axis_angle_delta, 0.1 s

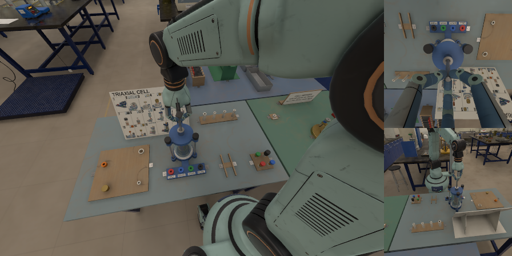R 369 196 326, 0 0 -100, 49 87 0, 7, tips 0 -11 146, 10 6 147, -10 6 146. Base. Camera 41 198 718, 56 -9 -82, -16 -99 0

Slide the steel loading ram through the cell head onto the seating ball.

position: -0.1 0.0 -0.5; gripper: 0.0; thumb: 0.0 1.0 -0.5; index: -1.3 -0.8 -0.8; middle: 1.3 -0.7 -0.8
base: 0.0 0.0 0.0
